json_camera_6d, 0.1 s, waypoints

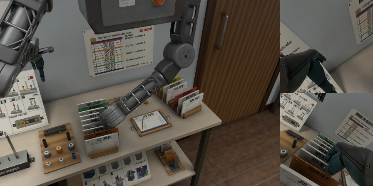R -164 155 1118, -9 71 69, -32 -68 66, 1, tips 15 38 124, 23 54 125, 7 53 125, -10 41 60. L -463 -95 1135, 0 79 61, 39 56 -73, 96, tips 15 12 123, 21 -106 124, 4 -106 125, -13 -107 122. Base. Camera 915, 0 -79 -61
{"right": {"position": [-0.164, 0.155, 1.118], "rotation": [-0.943, 0.163, -0.290, -0.320, -0.681, 0.658], "gripper": 0.001, "thumb": [0.015, 0.038, 0.124], "index": [0.023, 0.054, 0.125], "middle": [0.007, 0.053, 0.125], "ring": [-0.010, 0.041, 0.060]}, "left": {"position": [-0.463, -0.095, 1.135], "rotation": [0.920, -0.240, 0.309, 0.391, 0.564, -0.728], "gripper": 0.096, "thumb": [0.015, 0.012, 0.123], "index": [0.021, -0.106, 0.124], "middle": [0.004, -0.106, 0.125], "ring": [-0.013, -0.107, 0.122]}, "base": [0.000, 0.000, 0.000]}

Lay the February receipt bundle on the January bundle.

{"right": {"position": [-0.164, 0.153, 1.116], "rotation": [-0.943, 0.162, -0.290, -0.320, -0.681, 0.658], "gripper": 0.001, "thumb": [0.018, 0.060, 0.114], "index": [0.021, 0.044, 0.121], "middle": [0.005, 0.043, 0.119], "ring": [-0.010, 0.041, 0.059]}, "left": {"position": [-0.463, -0.095, 1.135], "rotation": [0.920, -0.240, 0.309, 0.391, 0.564, -0.728], "gripper": 0.096, "thumb": [0.015, 0.012, 0.123], "index": [0.021, -0.106, 0.124], "middle": [0.004, -0.106, 0.125], "ring": [-0.013, -0.107, 0.122]}, "base": [0.000, 0.000, -0.001]}
